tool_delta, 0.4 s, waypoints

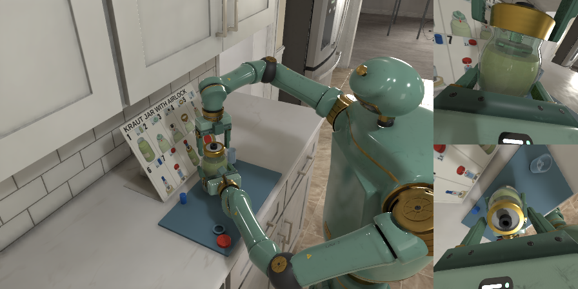R -21 635 944, 0 100 -1, 89 0 45, 88. L -26 722 957, -36 0 93, 93 0 36, 92. Base. Camera 1730, -1 55 84, 100 2 0

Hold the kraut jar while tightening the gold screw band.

R500500500500500500463 L500500500500500500488
